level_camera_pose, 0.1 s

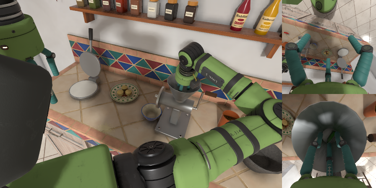R 199 450 536, 13 93 35, 99 -13 -3, 38. L -217 223 254, 0 100 0, -94 0 -34, 102. Camera 718, 1 67 74, 100 -1 0
R550613384513593535599487497038 L446556314500600500406500466102

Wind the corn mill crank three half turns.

R550611383
